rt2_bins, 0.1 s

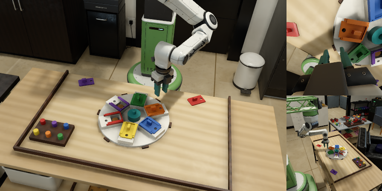R 514 117 95, 0 0 -100, 75 -66 0, 36. Base. Camera 1524 223 986, -73 -14 -67, -21 98 3

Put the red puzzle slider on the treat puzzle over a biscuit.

0 122 145 125 128 129 163 158 128 128 128
